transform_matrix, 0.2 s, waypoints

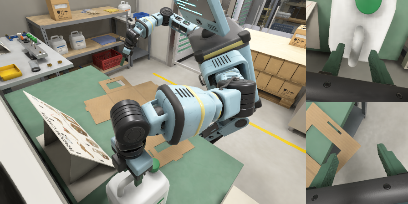R 633 -225 923, 38 -1 -92, -1 -100 1, 70. L 439 692 1039, 0 -2 -100, -68 73 -1, 44. Base. Camera 392 946 1503, 0 -78 -63, -100 -4 4
right matrix: 0.925 -0.009 0.380 0.633 -0.003 -1.000 -0.014 -0.225 0.380 0.012 -0.925 0.923; gripper: 0.070
left matrix: -0.731 -0.683 0.004 0.439 -0.683 0.731 -0.016 0.692 0.007 -0.015 -1.000 1.039; gripper: 0.044
base: 0.000 0.000 0.000

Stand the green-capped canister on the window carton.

right matrix: 0.925 -0.009 0.380 0.632 -0.004 -1.000 -0.014 -0.225 0.380 0.012 -0.925 0.923
left matrix: -0.732 -0.681 0.005 0.439 -0.681 0.732 -0.015 0.692 0.007 -0.015 -1.000 1.018
